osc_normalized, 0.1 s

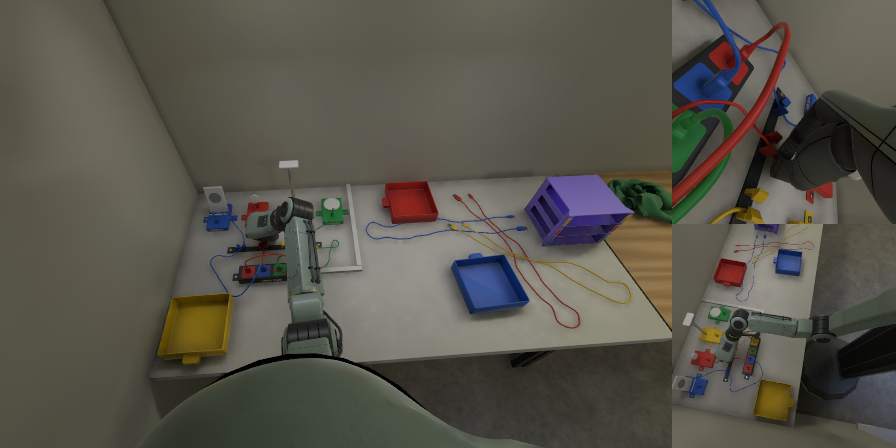R 739 14 20, 36 -12 -93, 36 93 2, 0, tips 20 47 149, 22 63 150, 8 53 79, -13 50 71. Base. Head -17 51. Camera 102 -22 848, 60 -18 -78, -29 -96 0

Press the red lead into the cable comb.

[0.000, 0.000, 0.000, 0.000, 0.000, 0.000, 0.97, -0.003, -0.045, 0.000, -0.006, 0.053, 0.003, 0.000, 0.000, 0.014, 0.000, -0.001, 0.017, 0.000, 0.000, 0.000, 0.000, 0.000]
